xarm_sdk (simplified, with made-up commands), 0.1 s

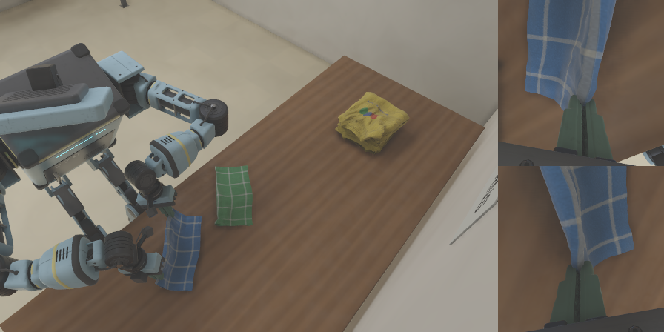R 610 -72 845, 20 24 -95, 73 61 31, 2. L 468 84 843, 25 16 -96, -71 -64 -29, 2. Base. Camera 1048 -199 1903, -40 46 -79, 72 69 4
right.set_servo_cartesian([609.9, -72.0, 844.6, 161.8, -3.1, 130.9])
right.set_gripper_position(16)
left.set_servo_cartesian([467.7, 83.6, 843.3, -163.2, -2.7, -48.9])
left.set_gripper_position(16)
base.move(0.0, 0.0, 0.0)

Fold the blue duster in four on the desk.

right.set_servo_cartesian([598.3, -81.4, 832.4, 160.9, -3.0, 131.0])
right.set_gripper_position(0)
left.set_servo_cartesian([455.7, 73.9, 831.3, -162.3, -3.0, -49.0])
left.set_gripper_position(10)
